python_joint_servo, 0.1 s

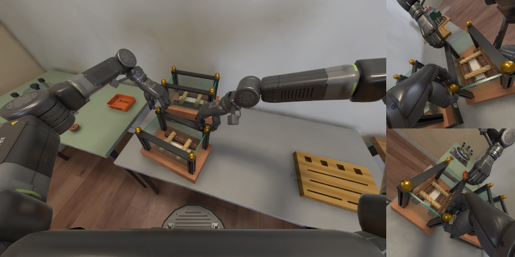R joints 110 38 -121 112 100 -30 -2, 418 -58 217, 0 0 -100, 36 93 0, 31, tips 15 23 124, 21 70 126, 4 70 125, -13 70 121, -27 72 109. L joints 83 31 -81 57 119 -86 -83, 536 164 216, -1 -1 -100, 31 95 -1, 31, tips 15 -24 124, 21 -70 125, 4 -70 126, -13 -70 121, -28 -72 109. Torso joints 367. Base. Head 0 51. Camera 70 1 652, 62 0 -79, 0 -100 0
right.servo_j([1.916, 0.666, -2.116, 1.947, 1.738, -0.532, -0.040])
right.gripper.move(0.031)
right.move_thumb(0.015, 0.023, 0.124)
right.move_index(0.021, 0.070, 0.126)
right.move_middle(0.004, 0.070, 0.125)
right.move_ring(-0.013, 0.070, 0.121)
right.move_little(-0.027, 0.072, 0.109)
left.servo_j([1.441, 0.539, -1.419, 1.001, 2.079, -1.493, -1.453])
left.gripper.move(0.031)
left.move_thumb(0.015, -0.024, 0.124)
left.move_index(0.021, -0.070, 0.125)
left.move_middle(0.004, -0.070, 0.126)
left.move_ring(-0.013, -0.070, 0.121)
left.move_little(-0.028, -0.072, 0.109)
torso.move(0.367)
base.move(0.000, 0.000, 0.000)
head.move(-0.001, 0.898)

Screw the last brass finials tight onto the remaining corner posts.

right.servo_j([1.740, 0.705, -1.890, 1.855, 1.912, -0.736, -0.463])
right.gripper.move(0.032)
left.servo_j([1.443, 0.540, -1.419, 1.002, 2.080, -1.494, -1.453])
left.move_thumb(0.016, -0.024, 0.124)
torso.move(0.366)
head.move(0.000, 0.897)
